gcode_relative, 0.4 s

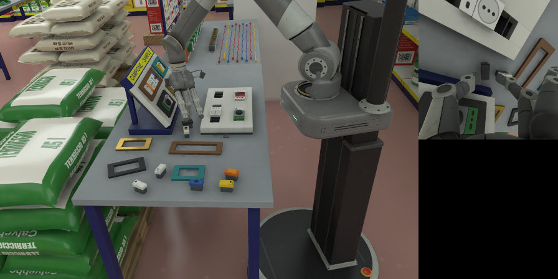R 497 -247 74, -4 22 -98, -15 96 22, 31, tips 0 -28 176, 30 122 159, 0 26 178, -30 125 157. Base. Camera 567 1040 773, -10 -83 -55, -98 16 -7

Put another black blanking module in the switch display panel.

G91 G1 X0.0 Y2.4 Z-0.2 A1.8 B-8.0 C-1.6 S31.6
